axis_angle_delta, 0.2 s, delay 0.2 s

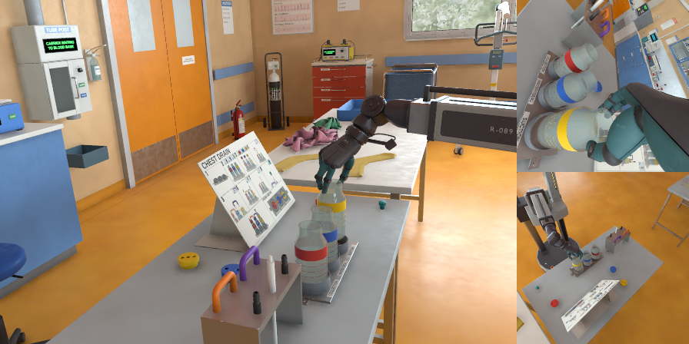R 651 50 960, 33 -10 -94, 32 95 1, 49, tips 15 15 122, 23 80 123, 6 78 123, -8 28 65, -17 31 56. Base. Camera 120 1106 1374, 56 -77 -30, -82 -57 -6

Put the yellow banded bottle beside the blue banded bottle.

position: 0.0 0.0 -0.7; rotation: -0.68 0.73 0.02 0.5; gripper: 3.5; thumb: 0.1 2.3 -0.6; index: -0.1 -1.0 -0.1; middle: 0.0 -1.5 -0.4; ring: 0.0 0.0 -0.1; little: 0.0 0.0 0.0
